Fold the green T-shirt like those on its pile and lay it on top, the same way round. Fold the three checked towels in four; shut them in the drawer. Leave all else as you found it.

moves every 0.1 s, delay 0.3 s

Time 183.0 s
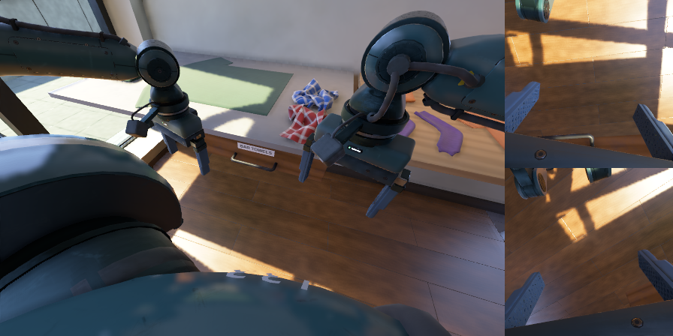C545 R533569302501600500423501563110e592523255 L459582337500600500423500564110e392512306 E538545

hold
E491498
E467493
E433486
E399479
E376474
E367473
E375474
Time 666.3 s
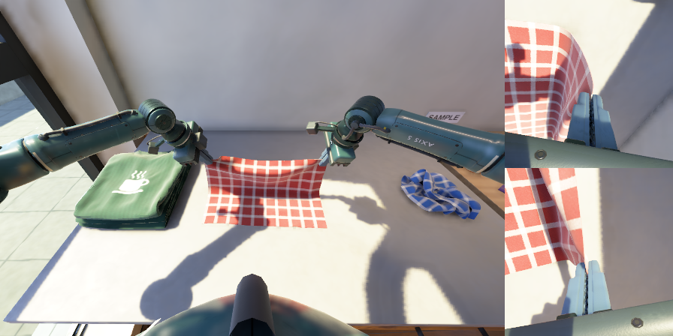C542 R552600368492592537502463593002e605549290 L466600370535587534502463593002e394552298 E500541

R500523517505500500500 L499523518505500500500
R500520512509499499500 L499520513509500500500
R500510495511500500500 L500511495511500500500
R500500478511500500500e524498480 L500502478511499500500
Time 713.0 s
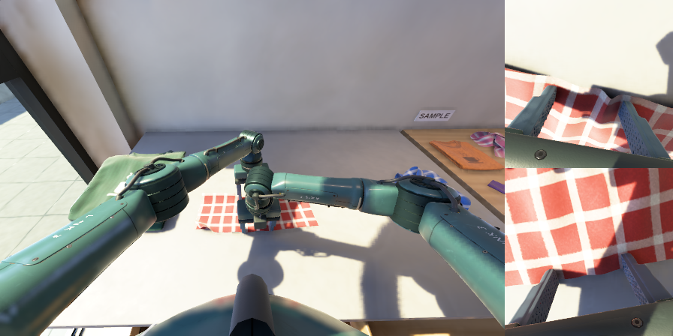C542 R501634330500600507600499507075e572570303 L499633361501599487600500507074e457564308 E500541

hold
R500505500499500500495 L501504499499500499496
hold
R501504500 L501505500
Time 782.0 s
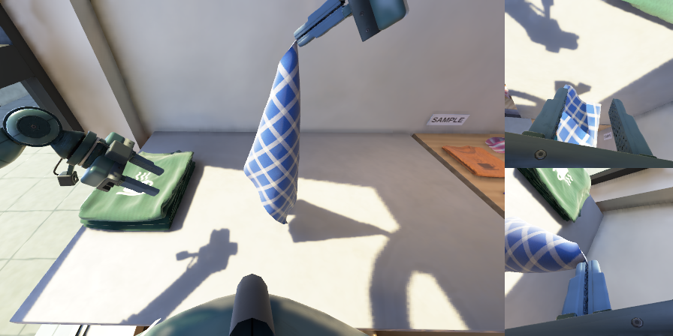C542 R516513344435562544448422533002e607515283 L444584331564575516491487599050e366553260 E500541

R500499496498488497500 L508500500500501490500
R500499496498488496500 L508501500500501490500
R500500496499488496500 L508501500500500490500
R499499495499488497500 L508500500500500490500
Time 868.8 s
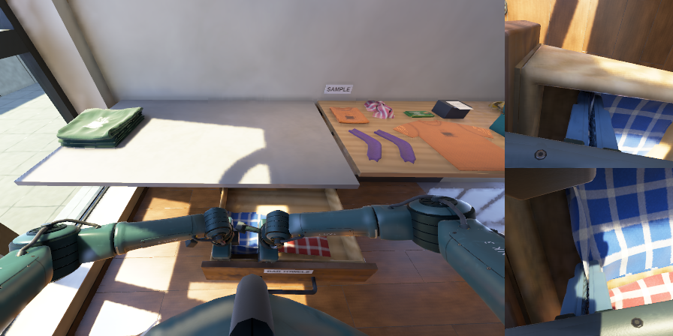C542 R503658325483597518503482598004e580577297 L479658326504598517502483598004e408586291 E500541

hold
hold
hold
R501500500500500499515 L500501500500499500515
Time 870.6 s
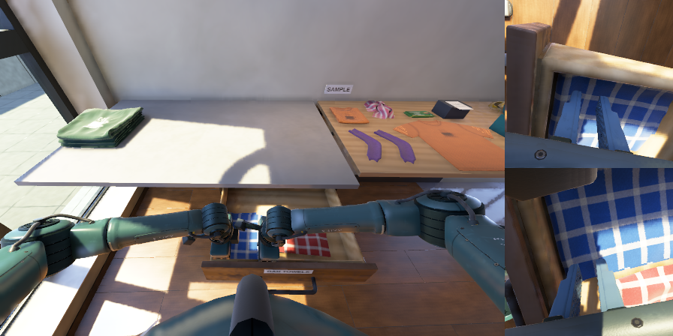C542 R503650323483597519503481598019e583573297 L479650324504598519503481598019e405582292 E500541

R503477495502500500503e506488502 L497476495502501499500
R504477495e507486502 L497476495501501499500e492495497
R505477495501500500500 L495477496501500499504e492500494
R505476495501500500500 L494478495501500498500
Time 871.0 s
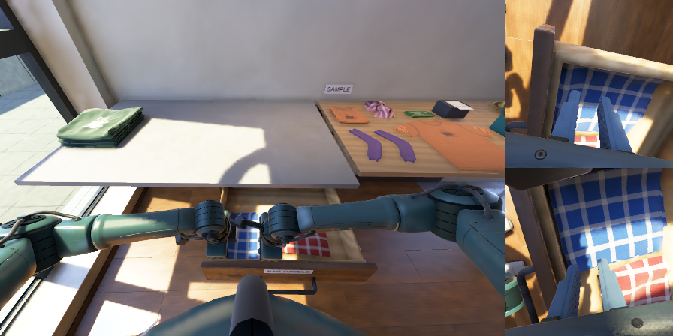C542 R504638320483595525502475597024e587568298 L478638321505597525503475597022e401578292 E500541

R506476496502500500504 L493477495
R506476496 L493476496501501499500
R508477495501500500500 L493476497502501499505
R508478496501500500500 L491478496502501499500
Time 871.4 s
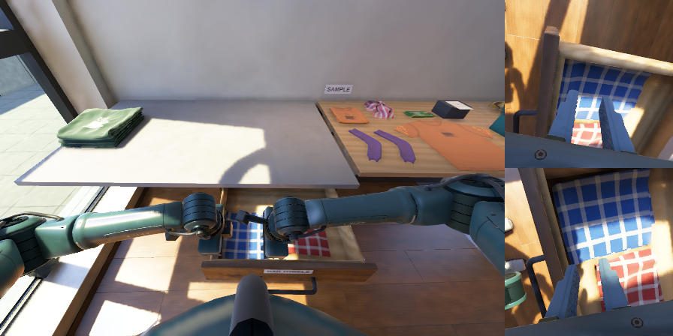C542 R506628318483595527503473596028e590563298 L475629319508596527503473596026e397577290 E500541

R509478496501500500504 L490478497501500498500
R508480497501500499500 L491479497501500498500
R508482498501500499500 L492482498
R506487499501500500500 L493487498501500500500
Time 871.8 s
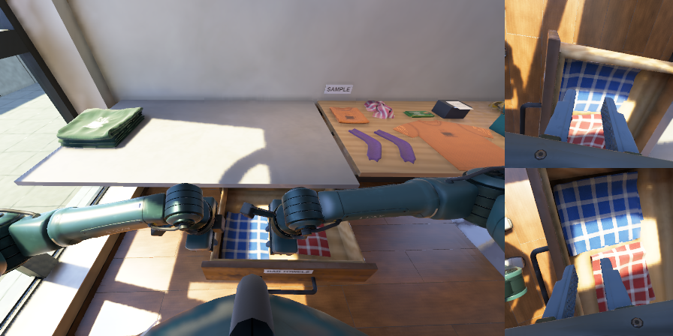C542 R509619316483594529503471596032e594558297 L472619317510595529503471596031e392573288 E500541

R505491499 L495491499501500500503
hold
R501498500
L500500500
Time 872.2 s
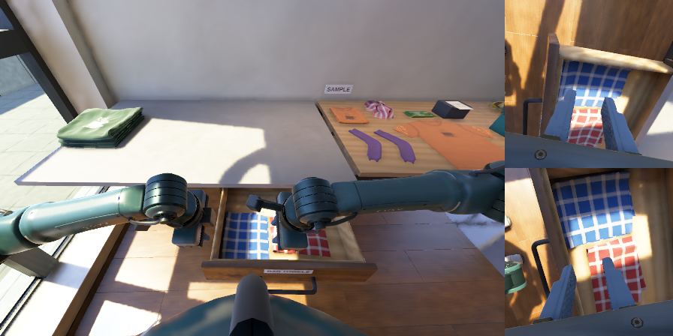C542 R512612315483594530502470595032e597555296 L469612317511595530503469595031e389570287 E500541

hold
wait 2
B500499497
B501496490
B502492478
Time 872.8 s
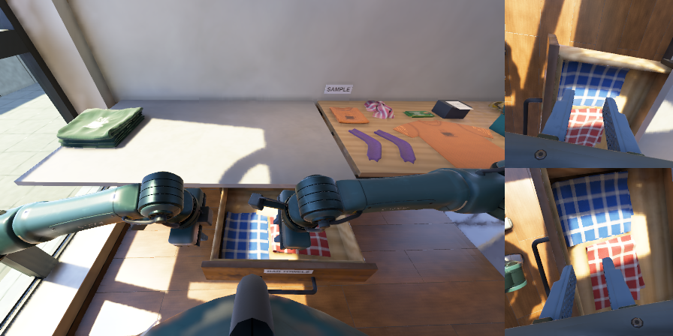C542 R513611315483594530503470595032e598554295 L468611317511595530503469595034e389570287 E500541

B504487466
B505482455
B505477445
B506474437
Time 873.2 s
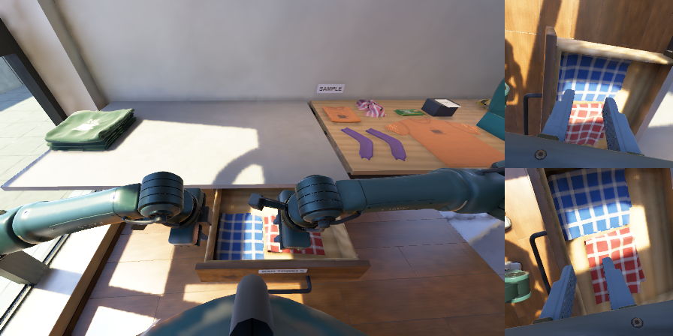C542 R513611315483594530502470595032e598554295 L468611317511595530503469595034e389570287 E500541

B506472429
R500500500 B506470424
B506468421
B507468420
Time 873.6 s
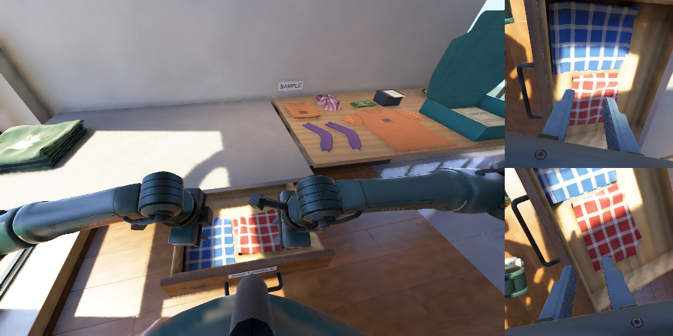C542 R513611315483594530503470595032e594554298 L468611317511595530503469595034e385570284 E500541

B507468420
B507469421
B506470426
B506473432
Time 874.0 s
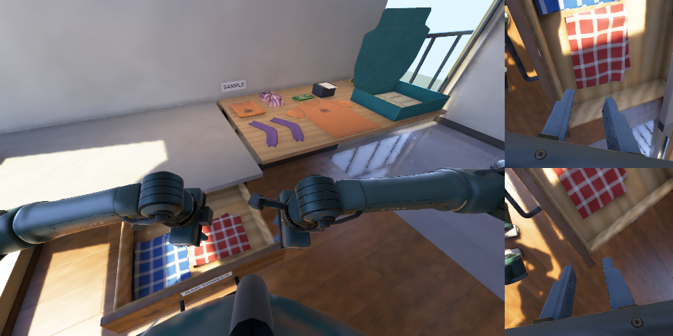C542 R512611315483594530503470595032e593554298 L468611316511595530503469595034e385570283 E500541

B505476439
B505480448
B504483458
B503488469
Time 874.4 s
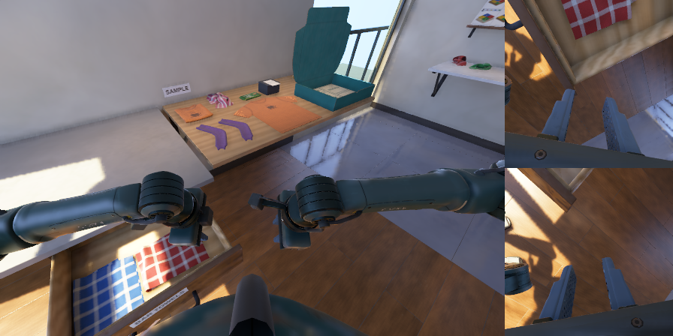C542 R512611315483594530503470595032e594554297 L468611317511595530503469595034e386570284 E500541

B502493481
B502497491
B506497493
B514494485
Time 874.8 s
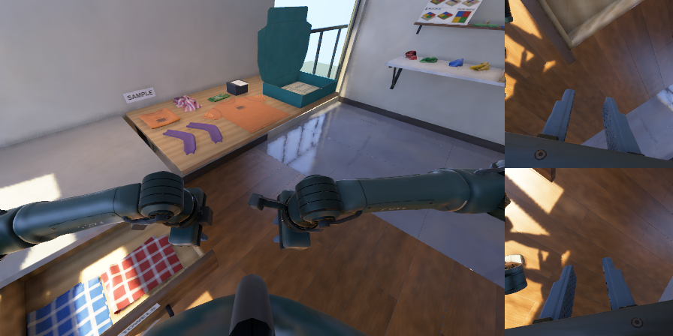C542 R512611315483594530503470595032e596554296 L468611316511595530503469595034e387570286 E500541

L501500501 B525490472
B534486460
R500501501500500500500 B543482451
B550478443
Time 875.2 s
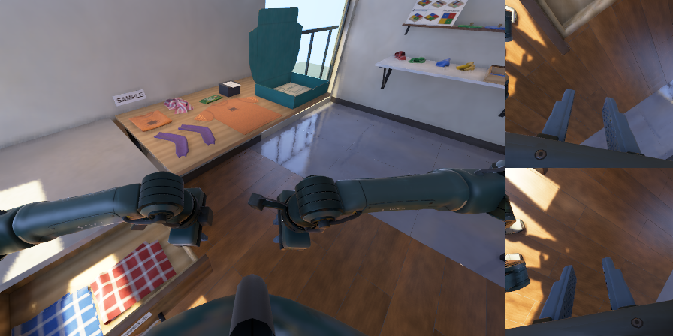C542 R513611315483594531502469595032e598555296 L468611317511595531503469595034e389570288 E500541

B555475437
B559473430
B562471427
B563471426
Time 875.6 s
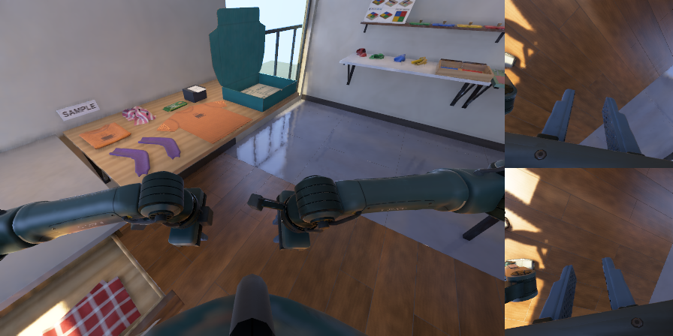C542 R512611315484594531502469595032e594555295 L468611317511595530503469595034e386570282 E500541

R501500500 B563471426
B562472428
B558473433
B554476437
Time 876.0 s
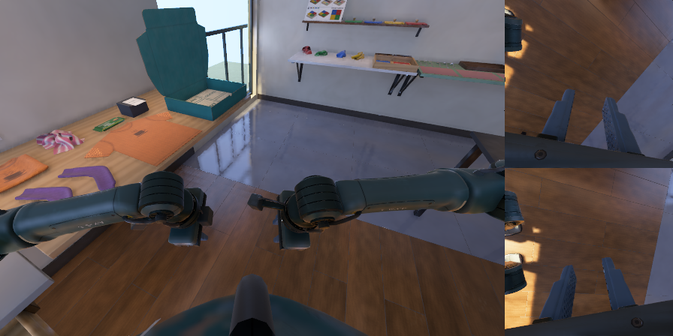C542 R513611315483594531502469595032e597555295 L468611317511595530503469595034e389570287 E500541

B547479444
B539483454
B531486464
B522491475
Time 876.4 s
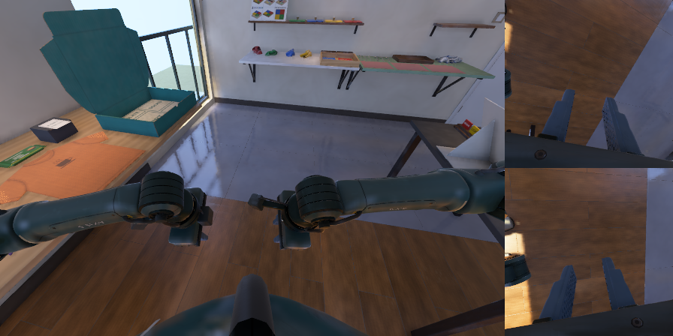C542 R512611315483594530502470595032e597554295 L468611316511595530503470595034e388570287 E500541

B513495485
B505499495
B505501500
B510502502
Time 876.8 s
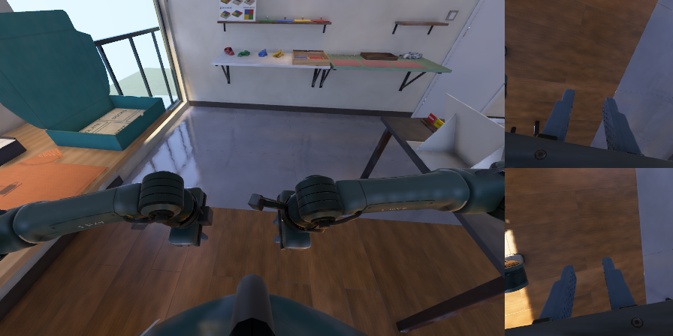C542 R512611315483594530502470595032e596554295 L468611316511595530503470595034e388570286 E500541

B517502501
B524502501
B530503502
B535504503
